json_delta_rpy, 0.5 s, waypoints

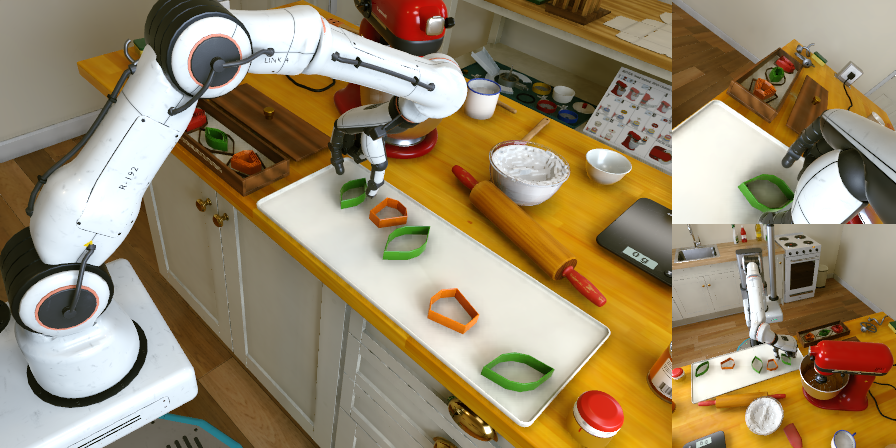R 632 90 966, -1 1 -100, -11 99 1, 45, tips 21 21 177, 21 111 178, 9 62 105, -14 57 94, -31 55 84. Base. Camera 39 -600 1649, 47 58 -67, 81 -58 6

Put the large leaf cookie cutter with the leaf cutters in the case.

{"arm": {"position": {"x": 0.6, "y": -0.2, "z": -2.9}, "rotation": {"roll": -0.6, "pitch": -0.3, "yaw": 0.1}, "grip": 0.31, "thumb": {"thumb_x": 0.0, "thumb_y": 3.1, "thumb_z": 0.0}, "index": {"index_x": 0.0, "index_y": -2.4, "index_z": 0.0}, "middle": {"middle_x": 0.0, "middle_y": -0.8, "middle_z": -0.6}, "ring": {"ring_x": 0.0, "ring_y": -0.1, "ring_z": 0.0}, "little": {"little_x": 0.4, "little_y": 0.2, "little_z": -0.7}}, "base": {"forward": -0.1, "left": -0.1, "turn_left": 0.0}}
